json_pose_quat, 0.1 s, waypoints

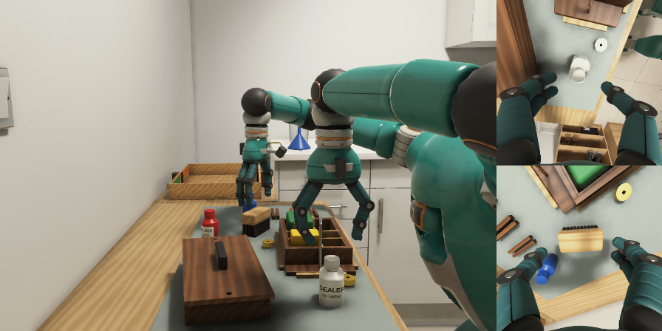R 511 -178 935, 0 0 -100, 50 87 0, 98, tips 0 -58 146, 12 57 147, -12 57 147. L 385 198 959, 0 0 -100, -99 -13 0, 66, tips 0 42 145, 12 -41 146, -12 -41 146. Base. Camera 512 904 1197, 2 -99 -17, -100 -1 -2
{"right": {"position": [0.511, -0.178, 0.935], "rotation": [0.002, 0.258, 0.966, 0.001], "gripper": 0.098, "thumb": [0.000, -0.058, 0.146], "index": [0.012, 0.057, 0.147], "middle": [-0.012, 0.057, 0.147]}, "left": {"position": [0.385, 0.198, 0.959], "rotation": [0.001, 0.752, -0.659, 0.000], "gripper": 0.066, "thumb": [0.000, 0.042, 0.145], "index": [0.012, -0.041, 0.146], "middle": [-0.012, -0.041, 0.146]}, "base": [0.000, 0.000, 0.000]}

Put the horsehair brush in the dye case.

{"right": {"position": [0.511, -0.178, 0.928], "rotation": [0.004, 0.264, 0.964, 0.003], "gripper": 0.090, "thumb": [0.000, -0.053, 0.146], "index": [0.012, 0.053, 0.147], "middle": [-0.012, 0.053, 0.147]}, "left": {"position": [0.386, 0.198, 0.959], "rotation": [0.000, 0.748, -0.663, 0.001], "index": [0.012, -0.042, 0.146]}}
